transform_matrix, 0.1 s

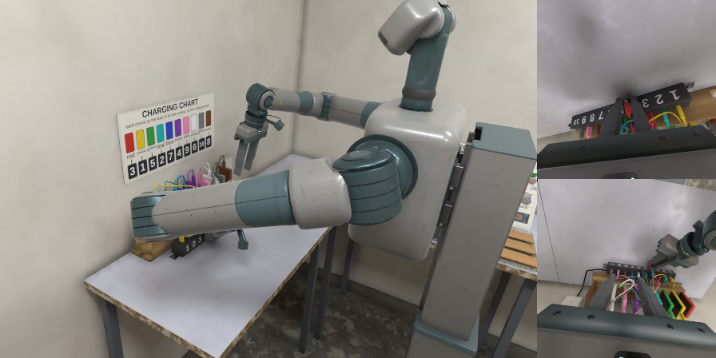R 583 -161 247, 20 3 -98, 0 100 3, 52. L 620 -36 23, 66 -24 -72, 34 94 0, 20. Base. Camera -48 805 733, 44 -80 -41, -86 -50 6
right matrix: -0.979 -0.002 0.202 0.583 0.004 1.000 0.028 -0.161 -0.202 0.029 -0.979 0.247; gripper: 0.052
left matrix: -0.673 0.340 0.656 0.620 0.245 0.940 -0.236 -0.036 -0.698 0.002 -0.717 0.023; gripper: 0.020
base: 0.000 0.000 0.000

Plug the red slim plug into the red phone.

right matrix: -0.985 -0.008 0.171 0.573 0.011 0.994 0.112 -0.143 -0.171 0.112 -0.979 0.240
left matrix: -0.673 0.340 0.656 0.620 0.245 0.940 -0.236 -0.035 -0.697 0.002 -0.717 0.022; gripper: 0.003
